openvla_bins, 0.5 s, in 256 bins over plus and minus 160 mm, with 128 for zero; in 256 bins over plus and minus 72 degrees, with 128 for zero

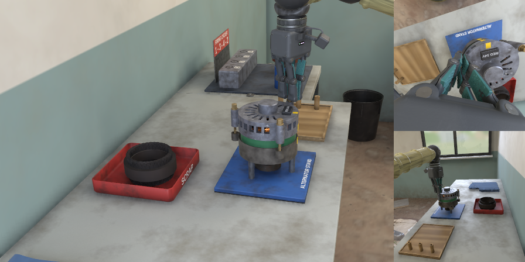R 215 -91 1070, 6 91 42, -77 31 -56, 3. Camera 1318, -6 -91 -41

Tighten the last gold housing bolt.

128 128 128 134 220 170 0
